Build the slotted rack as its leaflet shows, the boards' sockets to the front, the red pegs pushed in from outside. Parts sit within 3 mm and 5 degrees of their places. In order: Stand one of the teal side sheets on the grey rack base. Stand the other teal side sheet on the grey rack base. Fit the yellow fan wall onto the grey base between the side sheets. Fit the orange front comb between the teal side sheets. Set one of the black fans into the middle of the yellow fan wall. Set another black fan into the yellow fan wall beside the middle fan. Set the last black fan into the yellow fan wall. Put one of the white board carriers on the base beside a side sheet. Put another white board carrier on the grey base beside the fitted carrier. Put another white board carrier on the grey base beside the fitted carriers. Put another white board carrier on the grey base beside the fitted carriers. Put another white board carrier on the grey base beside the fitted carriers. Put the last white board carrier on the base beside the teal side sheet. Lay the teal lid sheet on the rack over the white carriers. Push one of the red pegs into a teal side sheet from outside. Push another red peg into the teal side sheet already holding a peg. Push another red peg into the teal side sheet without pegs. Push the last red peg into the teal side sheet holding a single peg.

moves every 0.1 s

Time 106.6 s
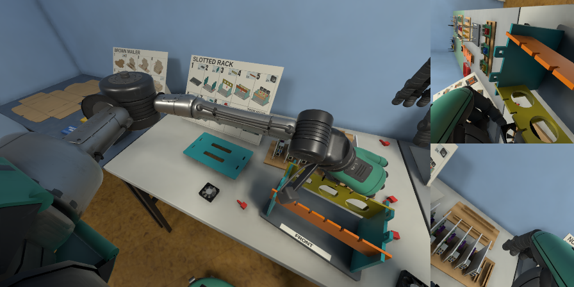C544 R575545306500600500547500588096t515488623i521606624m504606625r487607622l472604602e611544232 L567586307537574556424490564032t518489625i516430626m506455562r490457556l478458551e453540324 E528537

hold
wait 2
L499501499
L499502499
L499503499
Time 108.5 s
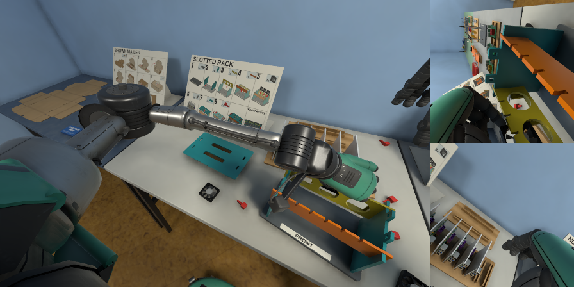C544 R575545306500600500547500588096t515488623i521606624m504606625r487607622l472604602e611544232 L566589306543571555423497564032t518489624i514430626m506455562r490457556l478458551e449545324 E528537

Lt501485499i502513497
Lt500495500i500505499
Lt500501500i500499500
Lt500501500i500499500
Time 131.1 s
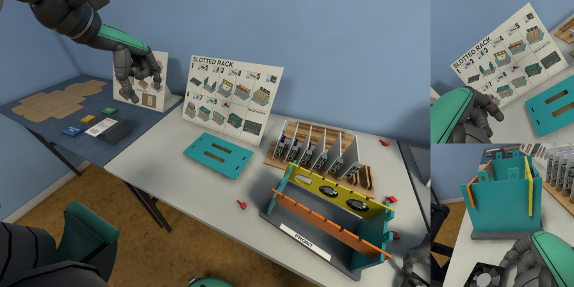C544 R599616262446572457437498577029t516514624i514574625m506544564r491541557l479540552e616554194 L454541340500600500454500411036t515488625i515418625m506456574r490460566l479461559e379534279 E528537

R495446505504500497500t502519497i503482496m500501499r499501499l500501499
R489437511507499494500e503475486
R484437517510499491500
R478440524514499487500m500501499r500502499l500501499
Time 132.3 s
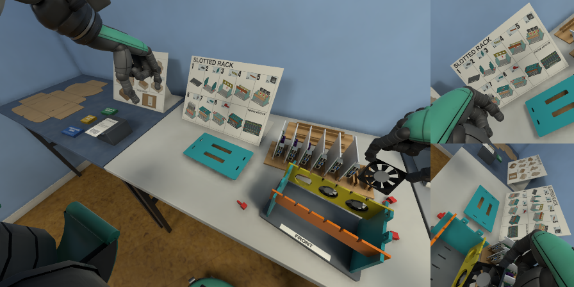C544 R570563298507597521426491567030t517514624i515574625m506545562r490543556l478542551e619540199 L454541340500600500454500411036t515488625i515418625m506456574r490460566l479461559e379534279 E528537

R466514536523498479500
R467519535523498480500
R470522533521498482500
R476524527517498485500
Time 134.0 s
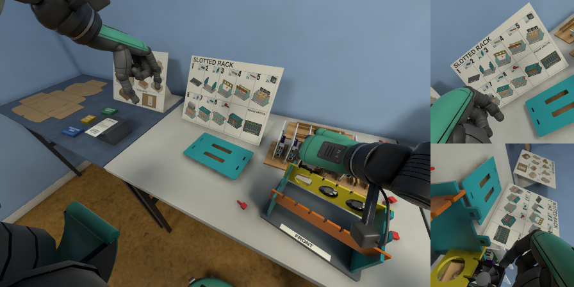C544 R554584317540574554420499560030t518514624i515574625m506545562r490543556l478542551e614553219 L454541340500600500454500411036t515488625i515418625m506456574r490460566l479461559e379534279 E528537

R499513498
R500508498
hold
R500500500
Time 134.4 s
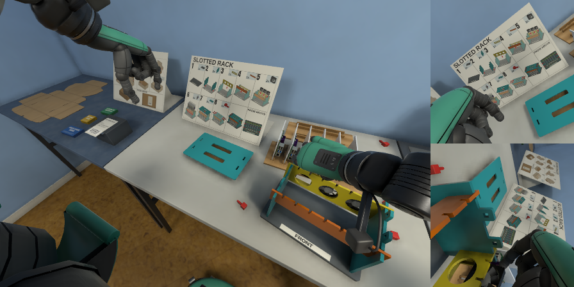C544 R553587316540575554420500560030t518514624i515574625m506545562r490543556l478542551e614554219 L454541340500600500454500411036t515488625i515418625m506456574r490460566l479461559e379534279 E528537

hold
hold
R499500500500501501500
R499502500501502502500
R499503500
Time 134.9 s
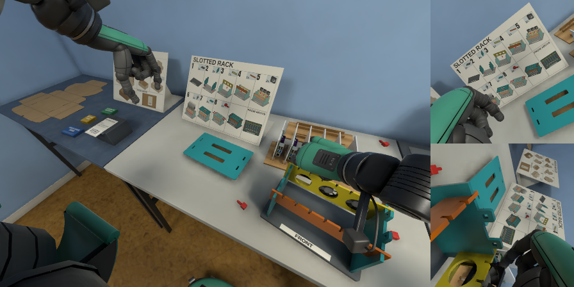C544 R553588316539575553421498561030t518514624i515574625m506545562r490543556l478542551e614555219 L454541340500600500454500411036t515488625i515418625m506456574r490460566l479461559e379534279 E528537

R500503499
R500502499
R501501499
R501501499500500499500
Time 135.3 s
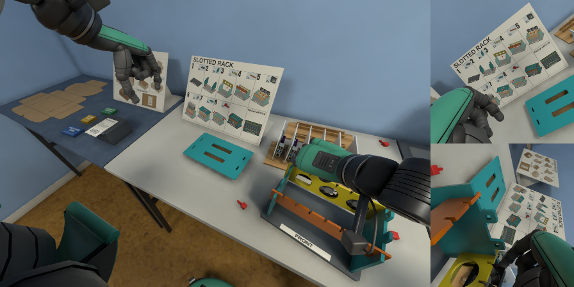C544 R553589316539575554421498561030t517515624i515574625m506545562r490543556l478542551e614555218 L454541340500600500454500411036t515488625i515418625m506456574r490460566l479461559e379534279 E528537

R500501499500500497500t503519497
R498502500500500496500
R497503500500500495500
R498504500500500495500
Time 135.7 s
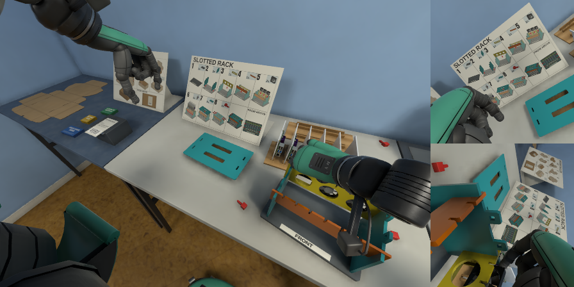C544 R553589316544572554421503561030t517514624i515574625m506545562r490543556l478542551e614556220 L454541340500600500454500411036t515488625i515418625m506456574r490460566l479461559e380534279 E528537

R498504500499500497500
R501500500500500501500
hold
hold
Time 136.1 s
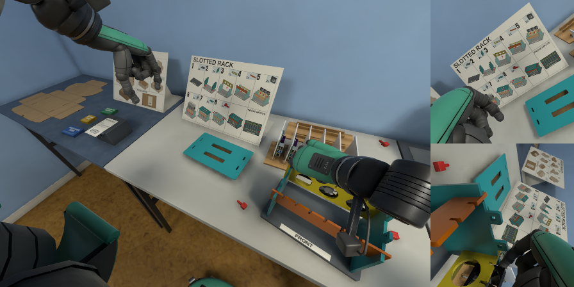C544 R553589316544572554421503561030t518514624i515574625m506545562r490543556l478542551e613556220 L454541340500600500454500411036t515488625i515418625m506456574r490460566l479461559e379534279 E528537

hold
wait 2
R501499500499500501500
R501497500499500502500
R501496501499500503500
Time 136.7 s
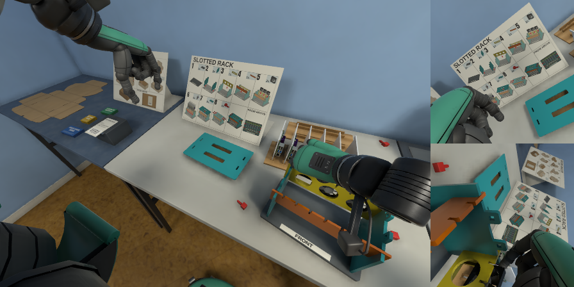C544 R553589316543573553421503561030t519514624i515574625m506545562r490543556l478542551e613555220 L454541340500600500454500411036t515488625i515418625m506456574r490460566l479461559e379534279 E528537

R501497501499500504500
R501498500499500504500
R501499500499500503500
R501499501499500503500
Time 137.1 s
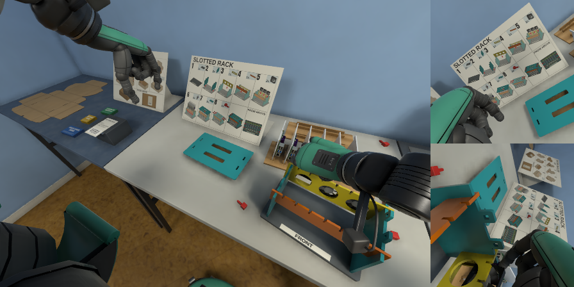C544 R553588316540576552421500561030t519514624i515574625m506545562r490543556l478542551e614555219 L454541340500600500454500411036t515488625i515418625m506456574r490460566l479461559e379534279 E528537

R501498501498500504500
R501498500498500504500
R501499500499500503500
R501499500
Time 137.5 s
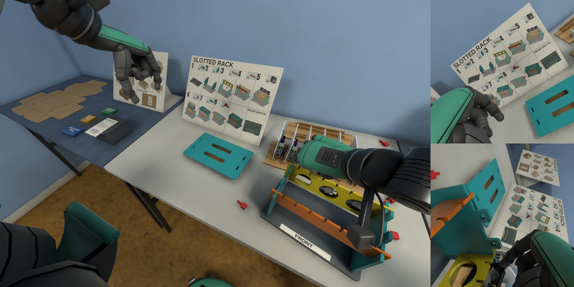C544 R553588316536579550421497561030t519514624i515574625m506545562r490543556l478542551e614554218 L454541340500600500454500411036t515488625i515418625m506456574r490460566l479461559e379534279 E528537

hold
hold
hold
R499500500500499500500
R499501500500498498500
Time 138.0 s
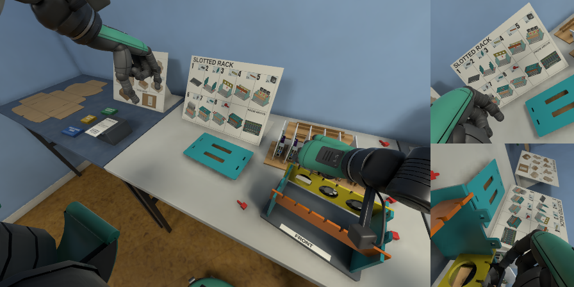C544 R553588316535579551420497560030t519514624i515574625m506545562r490543556l478542551e614554218 L454541340500600500454500411036t515488625i515418625m506456574r490460566l479461559e379534279 E528537

R499502500499498497500
R499503500
R500503499
hold
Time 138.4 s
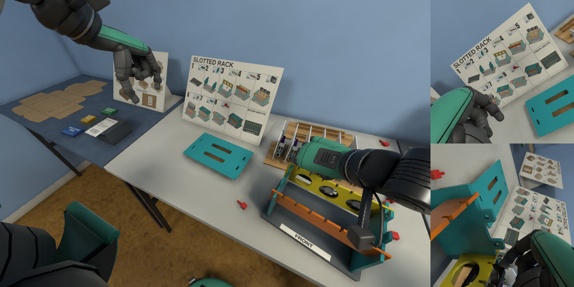C544 R553589316537578550419499559030t519514624i515574625m506545562r490543556l478542551e614554219 L454541340500600500454500411036t515488625i515418625m506456574r490460566l479461559e379534279 E528537

hold
R500500499501500498500
R499501499501500496500t500519497i502483496
R498502499500500495500
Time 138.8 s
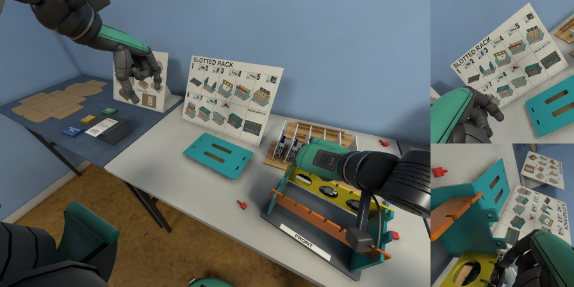C544 R553589316539577551419502559030t519514624i515574625m506545562r490543556l478542551e614555219 L454541340500600500454500411036t515488625i515418625m506456574r490460566l479461559e379534279 E528537

R497503500499500495500
R497502500499500496500
R498502500
R499501500500500499500
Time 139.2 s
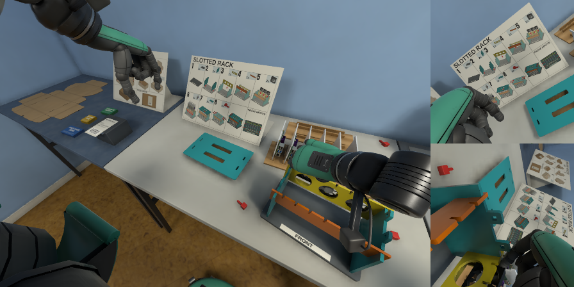C544 R552590316543575550420506559030t519514624i515574625m506545562r490543556l478542551e613555222 L454541340500600500454500411036t515488625i515418625m506456574r490460566l479461559e379534279 E528537

hold
hold
Rt499514498i502487498
Rt500505500i501496500
Rt500499500i500501500
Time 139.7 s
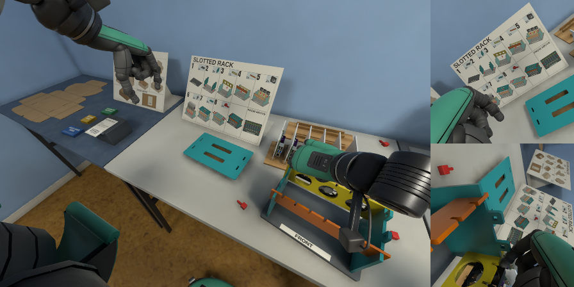C544 R552590316543575550420506559031t519514625i514575626m506545562r490543556l478542551e613555222 L454541340500600500454500411036t515488625i515418625m506456574r490460566l479461559e379534279 E528537

Ri500501500
Rt500498500i500501500
Rt500498500i500502500
Rt501496500i501504500
Rt501496500
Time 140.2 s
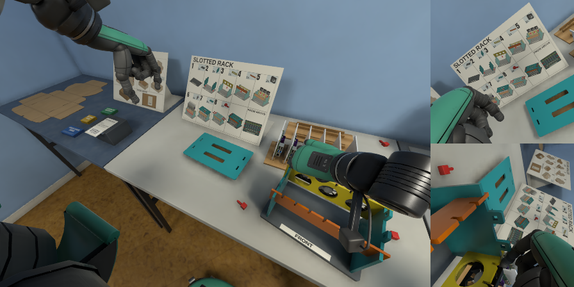C544 R552590316543575550420506559035t518511625i514577625m506545562r490543556l478542551e613555222 L454541340500600500454500411036t515488625i515418625m506456574r490460566l479461559e379534279 E528537

Ri501504500
Rt500499500
Rt500501500i500504500
hold
hold
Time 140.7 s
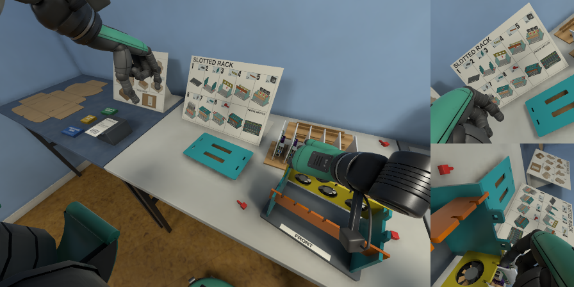C544 R553590316543575550420506559038t519509625i514578625m506545562r490543556l478542551e613555222 L454541340500600500454500411036t515488625i515418625m506456574r490460566l479461559e379534279 E528537

R499488504499499501500t496506500i501495500m500498512r500497511l501497509
R498478512497498503500t496511500i501489500
R498478534491496507500t497512500i501488500r500498508
R497487554485495513500t499511500i500488500
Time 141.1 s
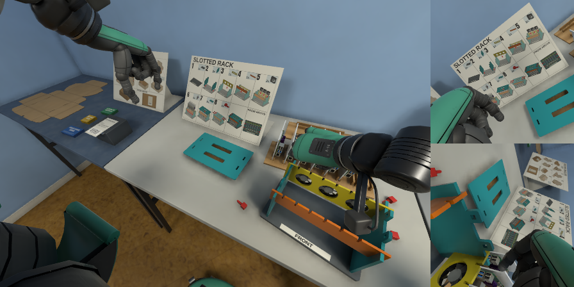C544 R552584322538580547418506557022t515519625i515569625m506543574r490540566l479539559e612552228 L454541340500600500454500411036t515488625i515418625m506456574r490460566l479461559e379534279 E528537

R496493565483494516500t500511500i500495500
R495498564483493516500t500511500i500495500
R496500557485494515500t500503499i501494499
R496500550487495513500t500500499i500499500
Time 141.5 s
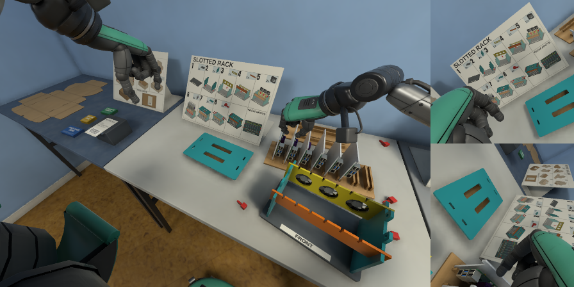C544 R550583344518594530413501550008t515530625i515562626m506543574r490540566l479539560e598550249 L454541340500600500454500411036t515488625i515418625m506456574r490460566l479461559e379534278 E528537

R497500538491496510500t500501500i500499500
R498501527494497507500t501508498i501495498m500500499r500500499l500500499
R500502515497499504500t500499500i500499500
Rt499500500i500502500m499500500r500501500l500500501
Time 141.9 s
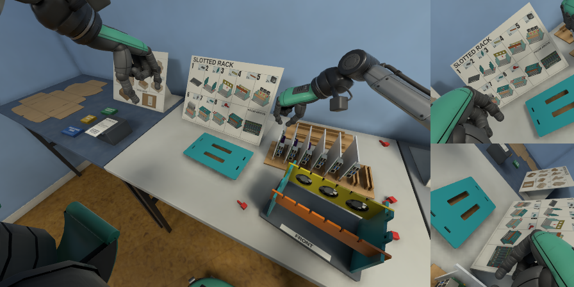C544 R548584358504598518411495545002t516533623i516557624m507543574r490540565l479539559e585548261 L454541340500600500454500411036t515488625i515418625m506456574r490460566l479461559e380534278 E528537

R500500500500500500500t500504499i500497499m500500499r500500499l501500500
Rt501512497i502489496m500500497r500500497l500500497
R500500500t501514496i502487496l501500497
R501506500500500499500t500496502i499507502m500500502r500500502l500500501
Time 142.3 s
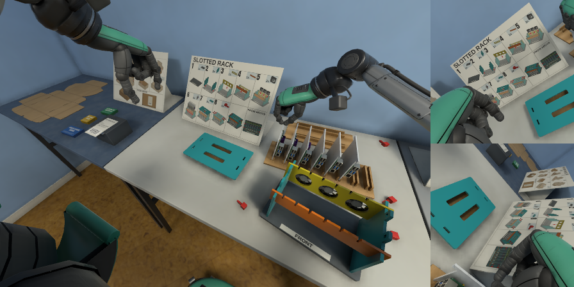C544 R548584358504598517411495545000t516539622i517552622m506543572r490540564l479539557e584548261 L454541340500600500454500411036t515488625i515418625m506456574r490460566l479461559e379534279 E528537

R502513499500501498500m500500502r500500502l500500502
R502518498m500500502r500500502
R502517499t499499501i499502501m500500501r500500501l500500501
R500512499t500505500i500497501
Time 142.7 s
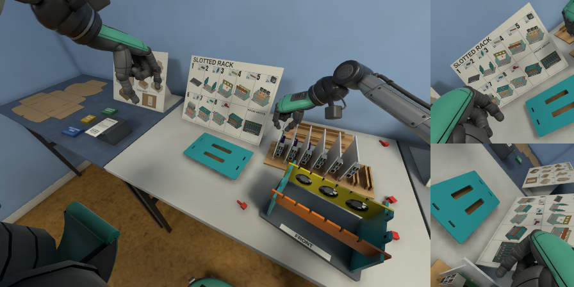C544 R549590358506598517411497546003t515534624i516560625m506543574r490540566l479539559e585551260 L454541340500600500454500411036t515488625i515418625m506456574r490460566l479461559e379534279 E528537

R500506500
Rt500506500i501494500
Rt500505500i501493500
Rt500504500
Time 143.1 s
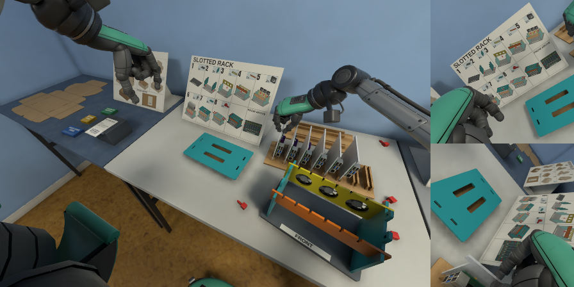C544 R549592358506598517411497546000t515539625i516555626m506543574r490540566l479539560e585552260 L454541340500600500454500411036t515488625i515418625m506456574r490460566l479461559e379534279 E528537

Rt500503498i500495498
Rt500508497i501492497m500500498r500500498l500500498
Rt501512495i502489495m500500497r500500497l501500497
Rm500500497r500500497
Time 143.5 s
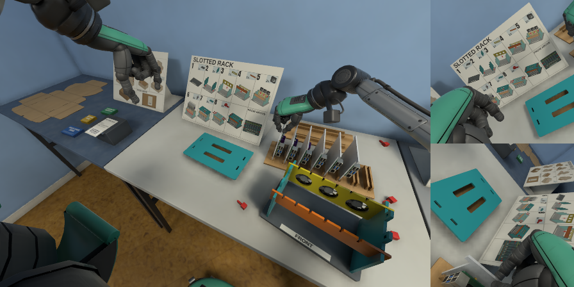C544 R549592358506598517411497546000t515540624i516553626m506544572r490540564l479539558e585552260 L454541340500600500454500411036t515488625i515418625m506456574r490460566l479461559e379534279 E528537

Rt501512496i502489496m500500497r500500497l501501497
Rt501511496i502488496m500500497r500500497
Rm500500497r500500497l500500498
Rm500500497r500500497l500500498
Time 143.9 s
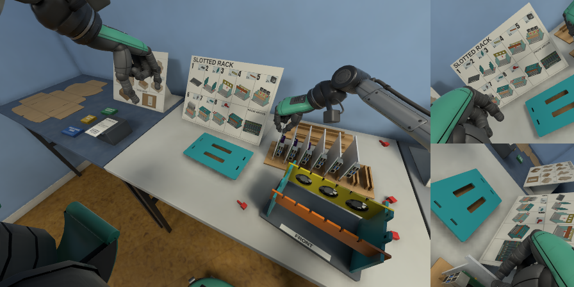C544 R549592358505598517411497546000t515541624i516554626m506544568r491540560l479540555e585552260 L454541340500600500454500411036t515488625i515418625m506456574r490460566l479461559e379534279 E528537

R500499499
Rm500500497r500501497l500501498
hold
R500499500m500500497l500501498
Rm500501498r499501499
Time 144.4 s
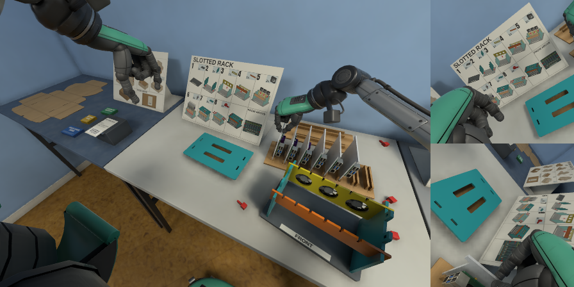C544 R549592358505598517411497546000t515540624i516554626m506544564r491541557l479541552e585552260 L454541340500600500454500411036t515488625i515418625m506456574r490460566l479461559e379534279 E528537

R500495500e502495500
R499484500e502490501
R499470500r500502499l500501500e502485502
R499451500e501476502
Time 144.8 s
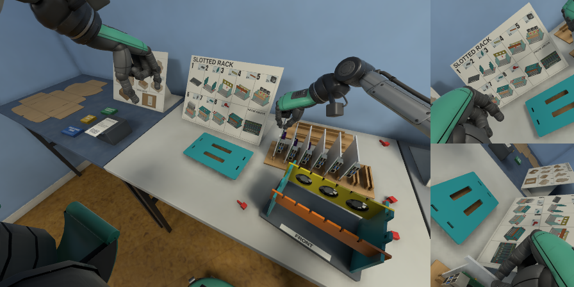C544 R548586358505598518411497546000t515540624i516553626m506545563r490542556l478541551e585548261 L454541340500600500454500411036t515488625i515418625m506456574r490460566l479461559e379534279 E528537

R500439497
R498432489500502501500
R496437477500504501500
R494451458501506501500
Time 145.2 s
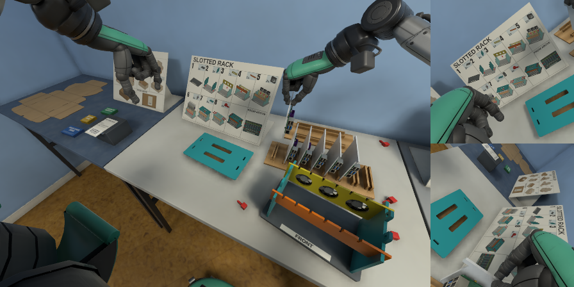C544 R548560354505598518413496548000t515540624i516553626m506545563r490543556l478542551e589538260 L454541340500600500454500411036t515488625i515418625m506456574r490460566l479461559e380534278 E528537

R492467443501508501500e540495465
R490482433500510502500e542499457
R488490430500511502500
R488497431500510502500
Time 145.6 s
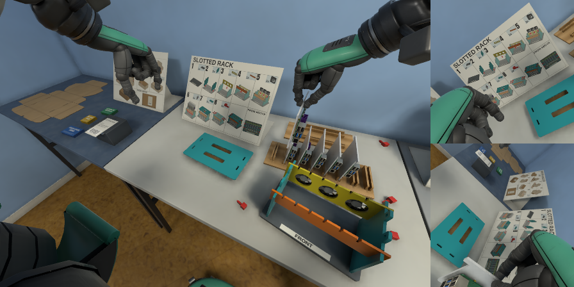C544 R544551329506598519420493559000t515540624i516553626m506545563r490543556l478542551e605537244 L454541340500600500454500411036t515488625i515418625m506456574r490460566l479461559e379534279 E528537

R489504438500509502500
R492517455499507502500
R495527472499504501500
R498527487
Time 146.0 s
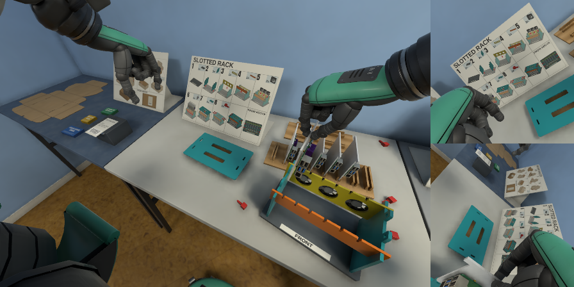C544 R540556310506598520426491567000t515540624i516553626m506545563r490543556l478542551e612540231 L454541340500600500454500411036t515488625i515418625m506456574r490460566l479461559e379534279 E528537

R499519495
R499509499
hold
R500499500
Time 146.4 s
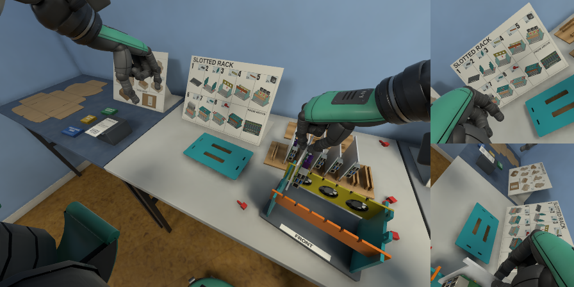C544 R540561308506598519426491567000t515540624i516553626m506545563r490543556l478542551e613542229 L454541340500600500454500411036t515488625i515418625m506456574r490460566l479461559e379534279 E528537

hold
R501501500
R501506501499501500500
R501512501498501501500e501501498
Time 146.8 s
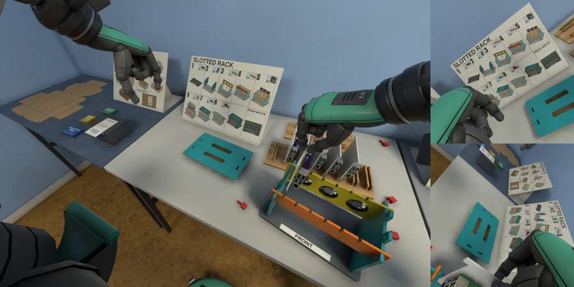C544 R540562308506598518427492568000t515540624i516553626m506545563r490543556l478542551e613543229 L454541340500600500454500411036t515488625i515418625m506456574r490460566l479461559e379534279 E528537

R501517501
R501522500
R500532500
R500540500
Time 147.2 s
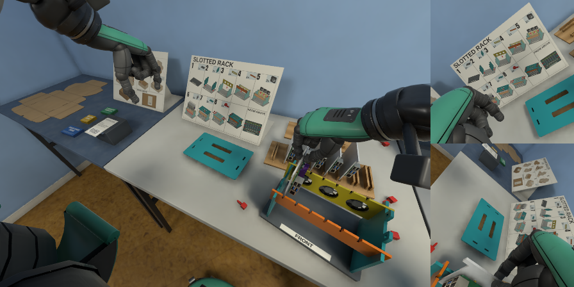C544 R540572308505598517427492568000t515541624i516553626m506545563r490543556l478542551e613546227 L454541340500600500454500411036t515488625i515418625m506456574r490460566l479461559e379534279 E528537

R500542500
R500538500
R500528500
R500518499
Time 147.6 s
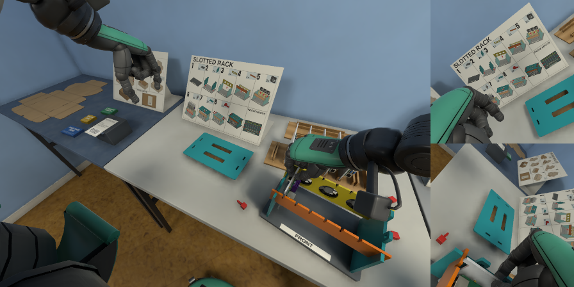C544 R540587308505598517427492568000t515541624i516553626m506545563r490543556l478542551e613552224 L454541340500600500454500411036t515488625i515418625m506456574r490460566l479461559e379534279 E528537

R500508499
hold
hold
Rt503511496
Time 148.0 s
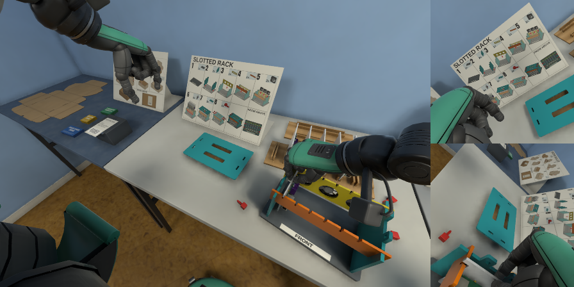C544 R540589308505598517427492568000t515541624i516553626m506545563r490543556l478542551e613553224 L454541340500600500454500411036t515488625i515418625m506456574r490460566l479461559e379534279 E528537

R500499501
hold
R500501500
R500503500
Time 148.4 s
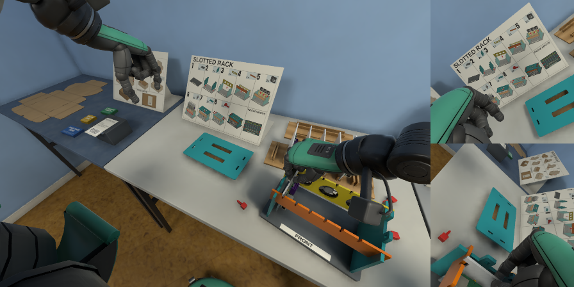C544 R540589308505598517427492568000t516540624i516553626m506545563r490543556l478542551e613553224 L454541340500600500454500411036t515488625i515418625m506456574r490460566l479461559e379534279 E528537

hold
hold
hold
hold
R499500499500498500500
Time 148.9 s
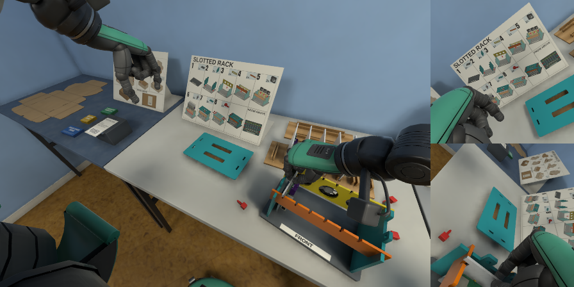C544 R540590309505598517427492568000t516540624i516553626m506545563r490543556l478542551e613554224 L454541340500600500454500411036t515488625i515418625m506456574r490460566l479461559e379534279 E528537

R499500499500497500500
R500500499
R500500499
hold
